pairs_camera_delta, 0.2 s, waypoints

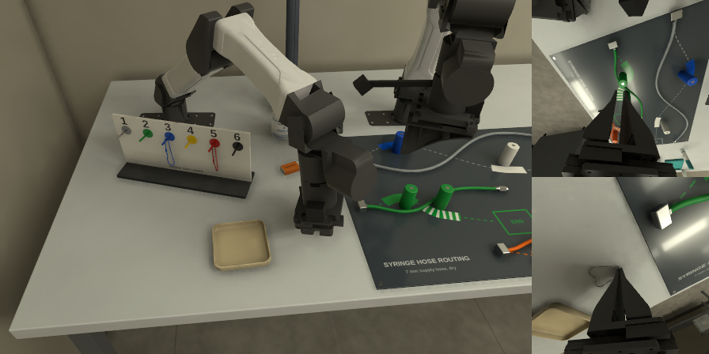R 115 86 725, 14 81 57, 95 5 -30, 2. L 246 -54 672, 5 75 66, 39 -62 68, 12. Camera 566, 1 -74 -67

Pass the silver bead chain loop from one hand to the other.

R: position x=+3 y=+0 z=-2 rotation rx=-0.4 ry=+0.4 rz=-0.4 grip=+15 | L: position x=+0 y=+0 z=+0 rotation rx=-0.1 ry=+0.0 rz=+0.0 grip=-1
